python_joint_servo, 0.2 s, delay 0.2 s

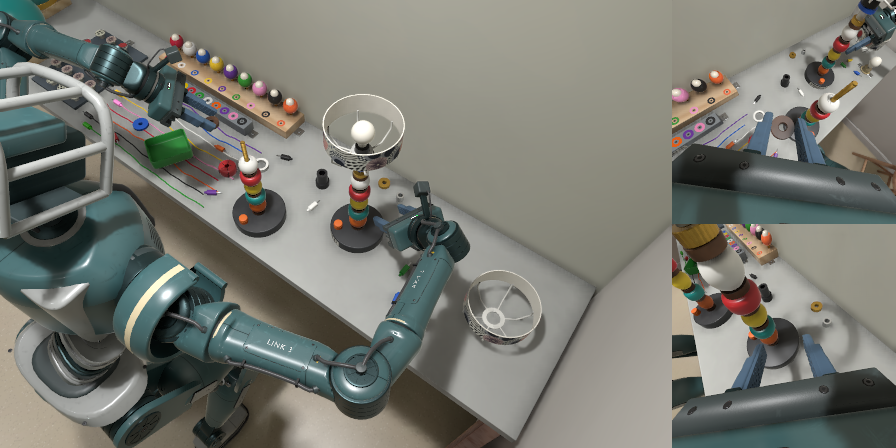R joints 113 78 -120 87 -36 62 -75, 490 -359 122, 30 72 -63, 92 -39 0, 51. L joints 113 49 -84 131 -90 61 39, 393 45 247, 45 -54 -71, -77 -64 0, 31. Torso joints 246. Base. Camera -42 -616 1026, 42 32 -85, 60 -80 -1
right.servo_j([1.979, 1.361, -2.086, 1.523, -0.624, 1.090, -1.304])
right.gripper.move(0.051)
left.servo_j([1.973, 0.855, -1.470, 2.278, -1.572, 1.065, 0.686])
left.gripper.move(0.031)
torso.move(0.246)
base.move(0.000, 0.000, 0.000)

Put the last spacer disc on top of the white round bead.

right.servo_j([1.795, 1.037, -2.053, 1.177, -0.487, 1.037, -1.389])
left.servo_j([2.012, 0.629, -1.371, 2.149, -1.434, 1.070, 0.613])
left.gripper.move(0.025)
